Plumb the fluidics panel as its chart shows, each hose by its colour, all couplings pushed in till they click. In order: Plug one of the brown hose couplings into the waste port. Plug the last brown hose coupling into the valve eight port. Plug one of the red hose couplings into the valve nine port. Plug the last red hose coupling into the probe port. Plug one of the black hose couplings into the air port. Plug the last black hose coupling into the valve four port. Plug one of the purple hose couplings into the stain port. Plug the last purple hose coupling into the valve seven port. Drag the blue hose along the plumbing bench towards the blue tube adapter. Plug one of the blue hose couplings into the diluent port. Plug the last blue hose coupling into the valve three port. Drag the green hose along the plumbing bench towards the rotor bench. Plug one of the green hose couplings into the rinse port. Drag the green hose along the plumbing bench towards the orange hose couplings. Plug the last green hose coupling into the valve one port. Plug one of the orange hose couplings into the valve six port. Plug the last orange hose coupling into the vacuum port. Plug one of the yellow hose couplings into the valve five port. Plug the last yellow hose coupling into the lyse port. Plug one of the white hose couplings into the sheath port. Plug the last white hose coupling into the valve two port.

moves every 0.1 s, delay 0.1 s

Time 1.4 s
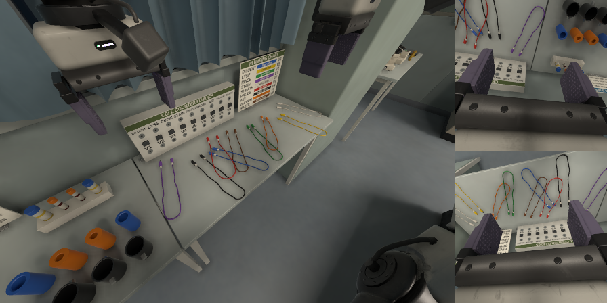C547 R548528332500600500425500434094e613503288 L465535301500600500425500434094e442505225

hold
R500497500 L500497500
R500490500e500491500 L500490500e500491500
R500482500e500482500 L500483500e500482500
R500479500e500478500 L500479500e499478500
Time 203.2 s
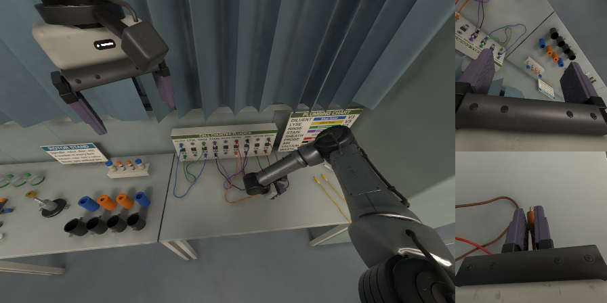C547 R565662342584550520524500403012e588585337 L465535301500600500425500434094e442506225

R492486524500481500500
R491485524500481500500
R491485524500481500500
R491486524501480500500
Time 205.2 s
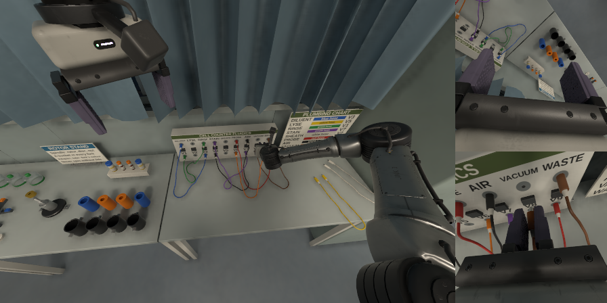C547 R544642392494549587600500507012e611576328 L465534301500600500425500434094e442506225

R497502514
hold
hold
hold
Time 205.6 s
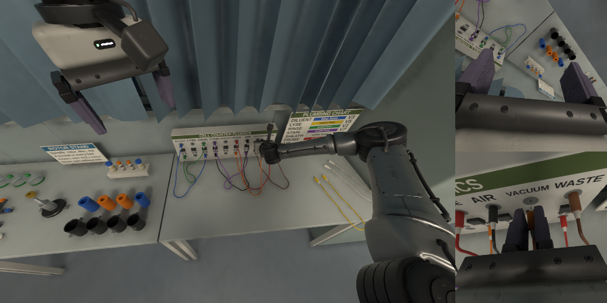C547 R542642397491549587599500511012e610576329 L465535301500600500425500434094e442506225

R500500503
R500499505
hold
hold
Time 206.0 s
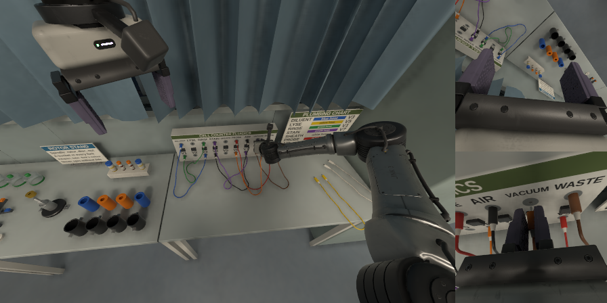C547 R542642398491549587599500511012e610576329 L465534301500600500425500434094e442506225

hold
R500500502
R500500504
R500499505
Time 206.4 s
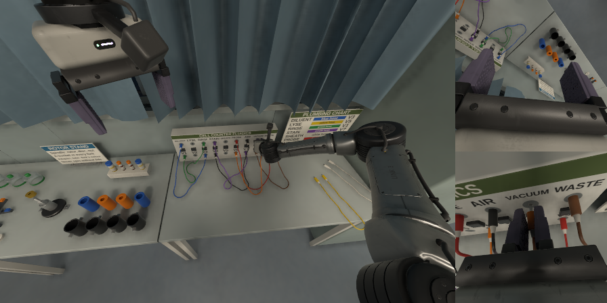C547 R542642399491549587599500511012e609576329 L465535301500600500425500434094e442506225

R500499507
R499498511501500500500
R499496515502500500500
R499495519503500500500e491496505
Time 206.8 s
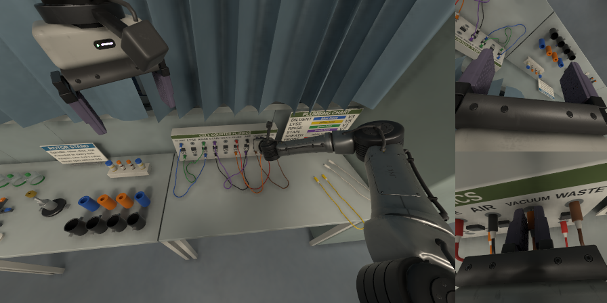C548 R542642402491550586599500511012e608576330 L465535301500600500425500434094e442505225

R498493524e490496505
hold
R499494518
R500497510503501501500
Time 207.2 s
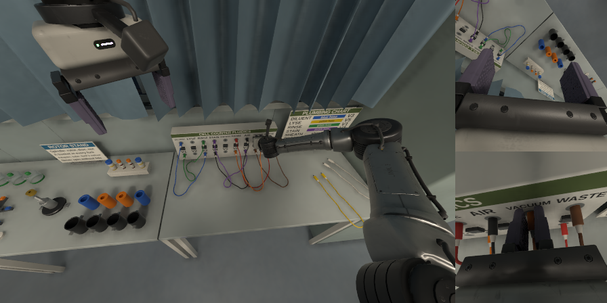C548 R542642403491550586599500511012e607575331 L465535301500600500425500434094e442505226

R501499502502501501500
R500500500501500500500
R500500500
hold
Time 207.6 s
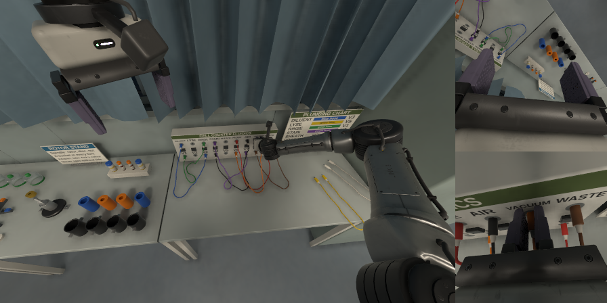C547 R542642402491550586599500511012e608576330 L465534301500600500425500434094e442506225

hold
R500500500500500500515
hold
hold
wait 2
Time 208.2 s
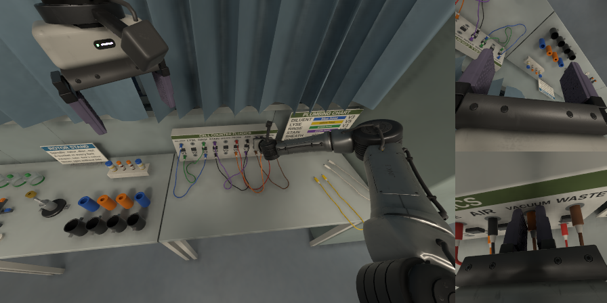C547 R542642402491550586599500511025e608576330 L465534301500600500425500434094e442506225

hold
R500499498
R501492488
R504485477
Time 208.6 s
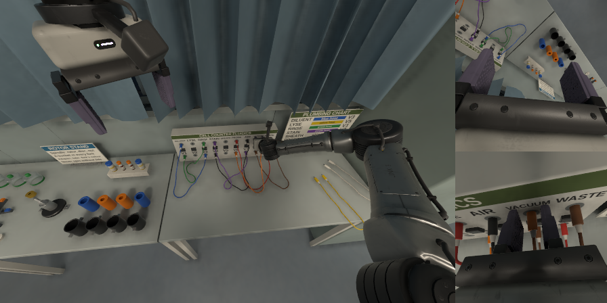C547 R542642401491550586599500511027e609575329 L465534301500600500425500434094e442506225

R513483469
R523486467500498500500
R536494469500497500500
R546502473499496500500
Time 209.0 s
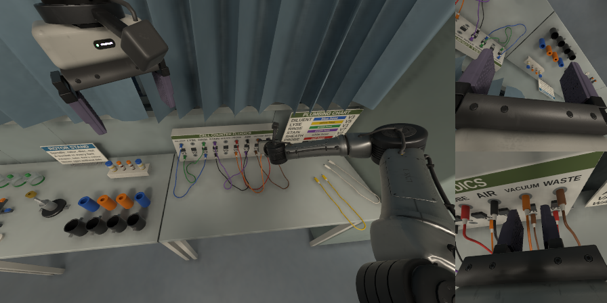C547 R549635388489550586599500512027e624575320 L465534301500600500425500434094e442506225

R550509476499496500500
R549513477499496500500
R547517477499496500500
R547520477499496500500
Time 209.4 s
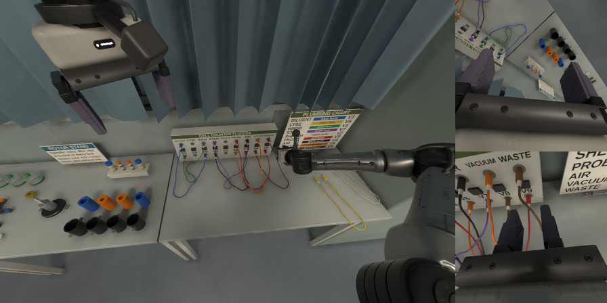C547 R570639378485551585598500518027e641577302 L465535301500600500425500434094e442506225

R547522477500496500500
R547523478500496500500
R547523478499496500500e519503461
R547522478499496500500e518507458
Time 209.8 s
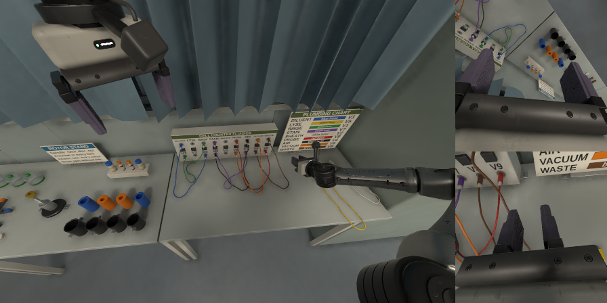C547 R590649369480551583597500524027e651577286 L465534301500600500425500434094e442506225

R547522478499496500500e516511456
R547522477499496500500e513518453
R546522478499496500500e510524450
R544522478499497500500e506528449
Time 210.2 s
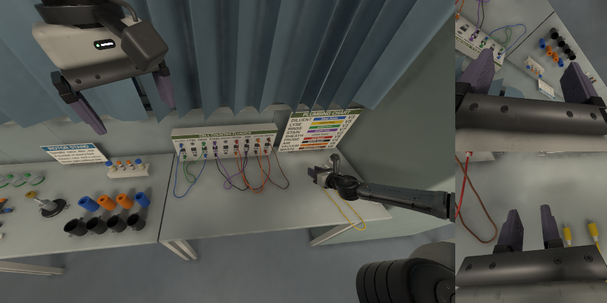C547 R611658360475552581596500530027e657584265 L465535301500600500425500434094e442506225

R536518482499497500500
R525513487
R513506494
hold
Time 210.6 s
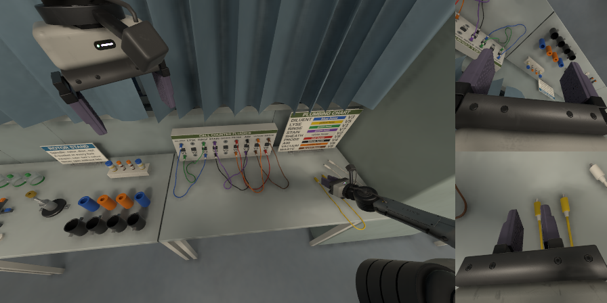C547 R624665353472553580594501533027e657593252 L465535301500600500425500434094e442506225

R501500501
hold
R500500500
hold
